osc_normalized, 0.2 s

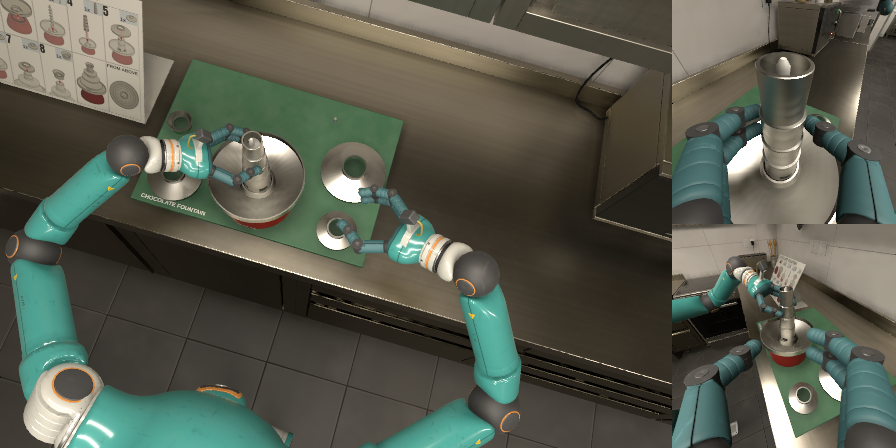R 529 -125 1175, 30 89 -34, 95 -32 0, 49, tips 0 -34 146, 12 33 146, -12 33 146. L 609 105 1080, 47 -79 -39, -86 -51 -1, 45, tips 0 31 145, 12 -31 147, -12 -32 147. Base. Camera 171 -125 2090, 33 3 -94, 30 -95 8

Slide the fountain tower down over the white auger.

[0.000, 0.000, 0.000, 0.000, 0.000, 0.000, 0.21, 0.000, 0.000, 0.000, 0.000, 0.000, 0.000, 0.000, 0.000, 0.000, 0.000, 0.000, 0.000, 0.000, 0.000, 0.000, 0.03, 0.000, 0.043, 0.000, 0.000, -0.038, 0.000, 0.000, -0.044, 0.000, 0.000, 0.000, 0.000]
